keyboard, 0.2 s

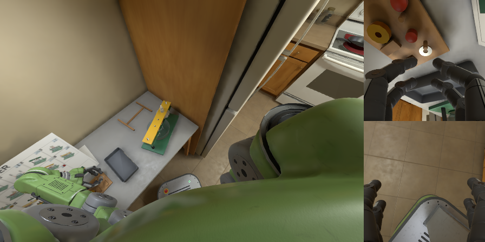R 314 1095 -168, 37 88 -29, -49 -8 -87, 126, tips 18 -74 147, 18 74 147, -18 74 147, -18 -74 147. L -475 754 65, 39 91 11, -29 0 96, 23, tips 18 20 146, 18 -19 147, -18 -19 147, -18 19 146. Base. Head -20 60. Camera 1661, 0 87 50, 100 0 0

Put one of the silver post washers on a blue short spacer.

L> d3 f7 w3 k2 q3 j6
